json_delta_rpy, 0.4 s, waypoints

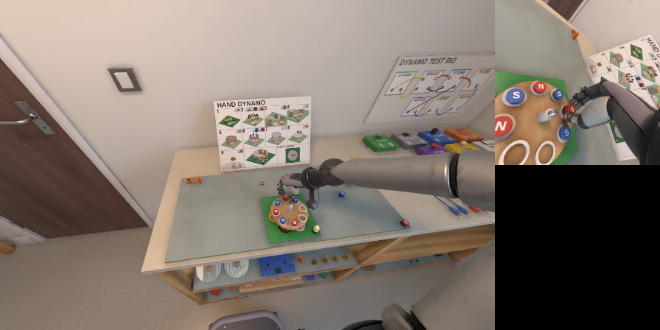R 455 -192 69, 0 0 -100, 76 65 0, 13, tips 13 26 105, 20 52 105, 5 52 106, -8 35 48. Base. Camera 132 -13 545, 72 -9 -69, -13 -99 0

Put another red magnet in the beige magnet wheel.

{"arm": {"position": {"x": 0.5, "y": 0.2, "z": -6.2}, "grip": 0.00, "thumb": {"thumb_x": 0.5, "thumb_y": 9.3, "thumb_z": -2.5}, "index": {"index_x": -0.8, "index_y": -4.7, "index_z": -1.4}, "middle": {"middle_x": -0.2, "middle_y": -4.8, "middle_z": -1.8}, "ring": {"ring_x": 0.0, "ring_y": 0.0, "ring_z": -0.1}}, "base": {"forward": -0.1, "left": 0.1, "turn_left": 0.0}}
